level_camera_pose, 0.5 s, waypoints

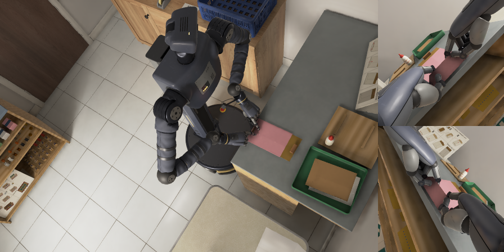R -112 1659 559, 27 96 4, 96 -27 8, 0, tips 32 83 86, 29 110 121, 5 40 64, -10 37 58, -22 38 55. L -57 1660 665, 15 97 -21, -60 26 75, 0, tips 33 -79 94, 29 -109 121, 5 -40 64, -10 -38 59, -22 -38 55. Base. Camera 2454, -23 90 37, 97 25 0
R472915390527596504596473508000t500500500i500500500m500500500r500500500l500500500 L486915416515597479440526575000t500500500i500500500m500500500r500500500l500500500 B500500500

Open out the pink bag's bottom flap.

R472917390524597502597476509000t503478526i501498501m500500501l501500500 L485916417514597481440524576000t499501501i500511504
